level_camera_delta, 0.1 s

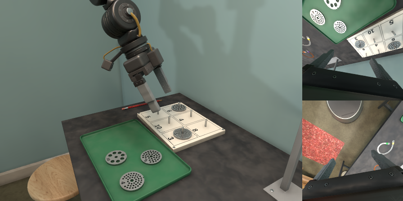R -96 137 -33, 0 100 0, 30 0 95, 110. L 20 211 482, 44 89 -13, 30 0 95, 110. Camera 356, -1 42 91, 100 3 0

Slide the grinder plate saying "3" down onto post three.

done
